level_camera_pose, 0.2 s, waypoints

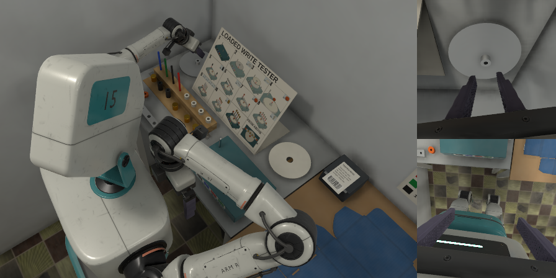R -67 839 397, 0 100 0, 53 0 -85, 128. L -26 1099 1200, 36 84 42, -78 2 62, 42. Base. Camera 1997, 2 83 56, 100 -2 0
R483710349500600500553500415128 L494775550536584542422502562042 B500500500

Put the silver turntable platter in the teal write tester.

L493777550533585541421500562042
